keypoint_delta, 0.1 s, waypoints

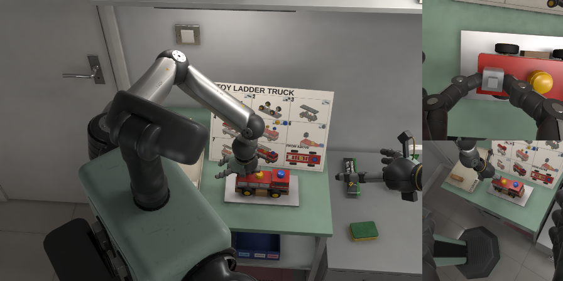R 338 932 679, -51 61 60, 85 24 47, 126, tips 0 -75 145, 23 74 147, 0 74 147, -23 74 147. L 68 1336 971, 1 95 31, 100 2 -10, 15, tips 0 17 144, 23 -78 145, 0 -16 146, -23 -84 143. Base. Camera 1443, -2 77 64, 100 3 0

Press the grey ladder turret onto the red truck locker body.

R500500500501501501501500501 L500504500485501501513501499t500478490i500500500m500533481r500496496 B500500500
